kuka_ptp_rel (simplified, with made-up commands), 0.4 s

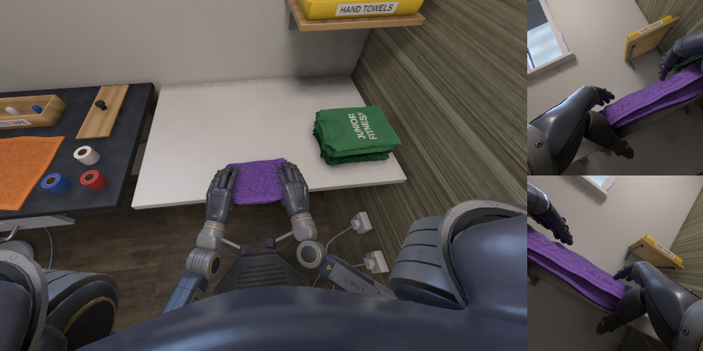R joints -45 -36 0 108 -113 -43 122, 383 -97 799, 81 13 -58, 58 2 81, 96, tips 15 -12 123, 20 92 127, 4 106 125, -13 107 122, -27 102 103. L joints -10 -36 -12 106 8 23 -7, 381 55 799, 77 -32 -56, -57 5 -82, 96, tips 15 12 123, 21 -106 124, 4 -106 126, -12 -106 121, -28 -104 102. Torso joints 510. Base. Head -6 60. Camera 97 -8 1354, 50 -5 -87, -11 -99 0

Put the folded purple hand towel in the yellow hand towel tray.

R: PTP_REL {A1 -2.20, A2 -0.16, A3 -1.33, A4 -4.95, A5 -8.82, A6 -9.06, A7 7.97}
R: SET_index({index_x 0.5, index_y 8.1, index_z -2.0})
L: PTP_REL {A1 -1.17, A2 -0.75, A3 -0.09, A4 -4.42, A5 -1.30, A6 11.17, A7 -0.03}
L: SET_middle({middle_x 0.0, middle_y 0.2, middle_z -1.0})
